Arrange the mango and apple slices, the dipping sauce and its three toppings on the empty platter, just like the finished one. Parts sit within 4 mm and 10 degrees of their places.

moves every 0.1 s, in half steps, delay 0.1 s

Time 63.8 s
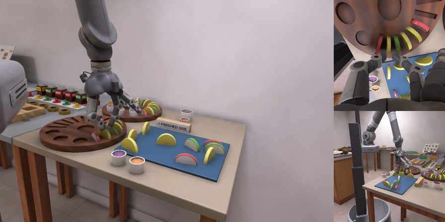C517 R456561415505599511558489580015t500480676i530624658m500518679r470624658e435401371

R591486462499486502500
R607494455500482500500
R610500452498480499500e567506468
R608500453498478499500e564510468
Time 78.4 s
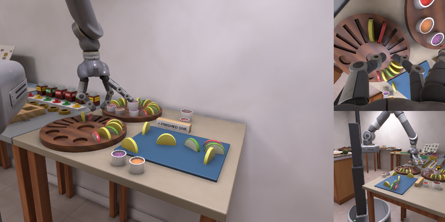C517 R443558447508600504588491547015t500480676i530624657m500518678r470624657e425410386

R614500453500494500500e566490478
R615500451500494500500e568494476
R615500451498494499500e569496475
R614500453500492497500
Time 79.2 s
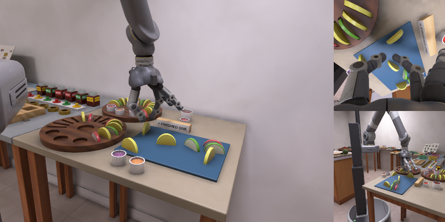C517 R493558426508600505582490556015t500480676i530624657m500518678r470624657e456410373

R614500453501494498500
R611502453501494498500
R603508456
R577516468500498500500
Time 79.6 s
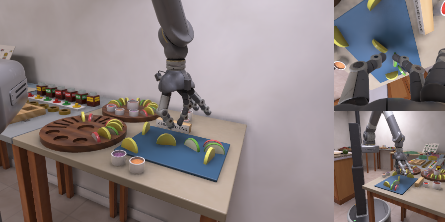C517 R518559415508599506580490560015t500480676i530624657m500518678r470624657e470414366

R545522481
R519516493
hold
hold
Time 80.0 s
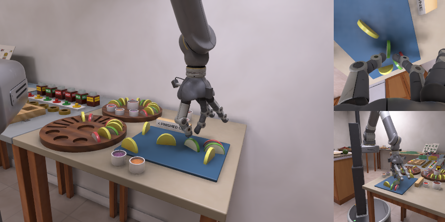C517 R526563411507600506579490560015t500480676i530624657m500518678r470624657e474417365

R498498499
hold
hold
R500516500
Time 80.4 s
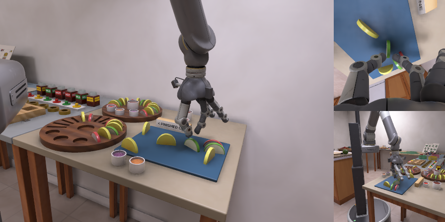C517 R526562411508599506579490560015t500480676i530624657m500518678r470624657e474417365

R500532500
R499536502
R499528502t500505500m500495500
R498516499
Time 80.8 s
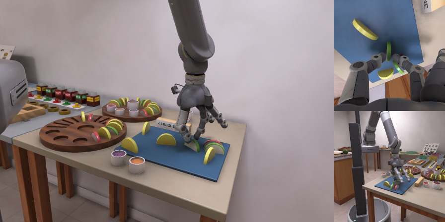C517 R526569411508600506579490560014t500480676i530624657m500518678r470624657e477421368

Rt500505500m500495500
Rt500506500m500494500
Rt500502499m500497499
Rt500502499i500496504m500495498r500496504
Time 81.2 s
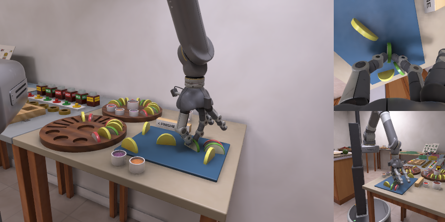C517 R526570411508599506579490560007t500484677i530624657m500514679r470624657e477421368

R500496500i500494505r500494505
R500480500i500494505m500496498r500494505
R500460500
R500446500i500495503r500495503
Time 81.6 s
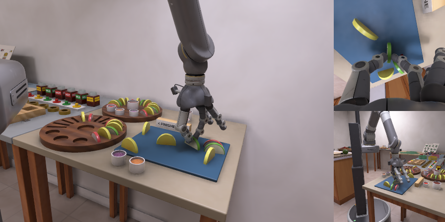C517 R526565411508599506579490560007t500484676i530619662m500513678r470619662e475419366

R494440500
R475448508500498500500i500496503r500496503
R449462517500496500500
R417480524500494500500
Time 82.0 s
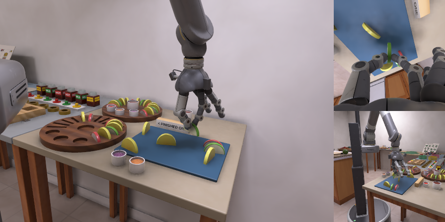C517 R521554413508599507578489561007t500484676i530614665m500514678r470614665e468411364

R396490530498492499500
R385496533498490499500e447478513
R383498532499490502500e450482513
R385500530500488503500e449484517
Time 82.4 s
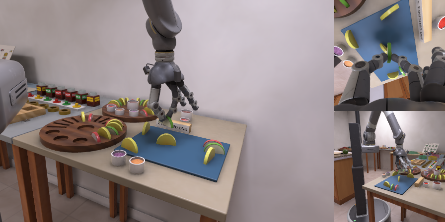C517 R497553420508599507574489567007t500484676i530614666m500514678r470614666e456406367

R385500533499486502500e448486518
R385500533499486502500
R383500532500486500500
R385500530500486500500
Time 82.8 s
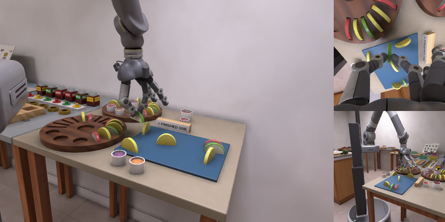C517 R471553427507599507566490574007t500484676i530614666m500514678r470614666e443403371

R385500533502486501500
R385500533500488503500
R385500533499488502500
R385500533500488500500
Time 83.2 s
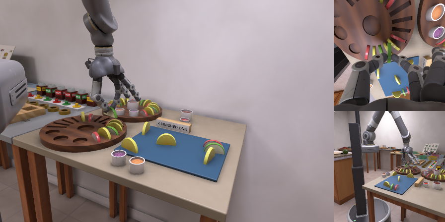C517 R446553435506599508559490580007t500484676i530614666m500514678r470614666e431403375

R383500532502488501500
R383500532502488501500
R388502533500488500500
R396508530500492500500
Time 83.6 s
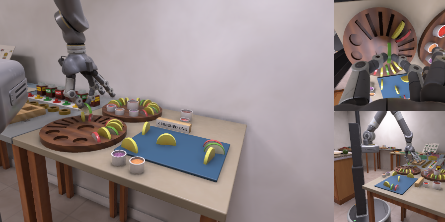C517 R420553442506599509551489585007t500484676i530614666m500514678r470614666e419404379

R410518526500494503500
R445530516e478524529
R476540506500498500500e488526529
R493544502e495526527
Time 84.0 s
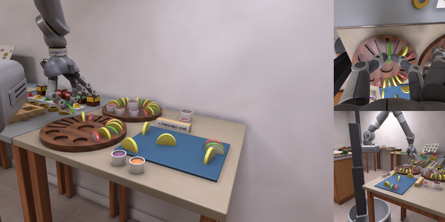C517 R407560446505600508549490587007t500484676i530614666m500514678r470614666e412409385

R499540502
R501522498502500501500
R501506498
hold
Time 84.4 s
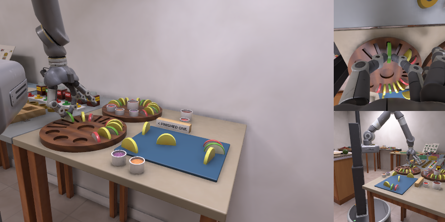C517 R407565446505599509549490587007t500484676i530614666m500514678r470614666e412413388

hold
hold
R502504501496500502500
R500506500495500503500
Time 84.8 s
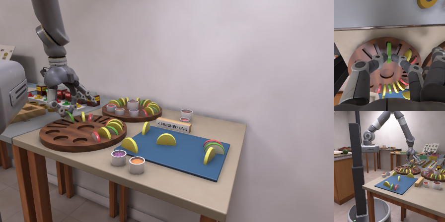C517 R407565446504600508549491587007t500484676i530614666m500514678r470614666e413413389

R501508498
R501510498499500502500
R500512500
R500512500
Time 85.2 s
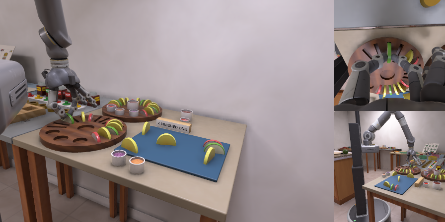C517 R407568446503600506549493587007t500484676i530614666m500514678r470614666e414415390

R500510500
R500506500m500498499
Rt500501500m500499500
Rt500499500m500501500
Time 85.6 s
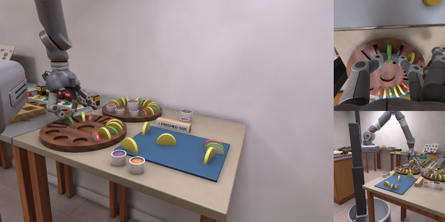C517 R407569446503600506549493587007t500484676i530614666m500514678r470614666e414416391

Rt500497500m500502500
Rt500496500m500503500
Rt500496500m500504500
Ri500504497r500504497
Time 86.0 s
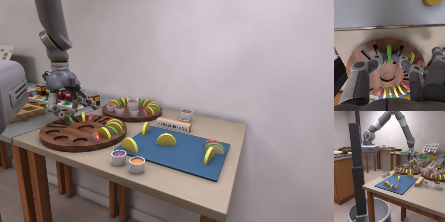C517 R407569446503600506549493587013t500480676i530614666m500517678r470614666e414416391

Ri500507495r500507495
R500496500i500509493r500509493
R500478500i500507494r500507494
R503460497
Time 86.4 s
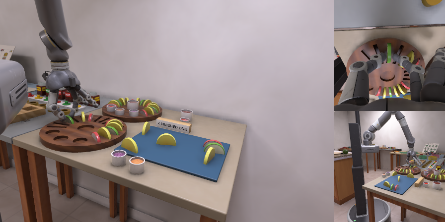C517 R407567446503600506549493587017t500479676i530621660m500519679r470621660e414414390

R515452489i500504496r500504496
R532458480498502499500
R564472462498504499500i500503497
R591484443500504500500i500503497
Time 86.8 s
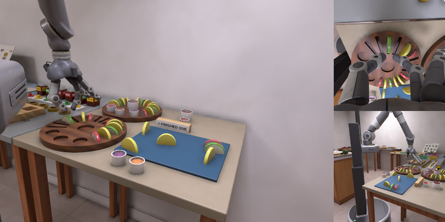C517 R414559442504600506550493586017t500479676i530621661m500519679r470621660e418407382

R604492434501506498500
R608498432501506498500i500503497
R607500433501506498500
R607500433501506498500i500503497
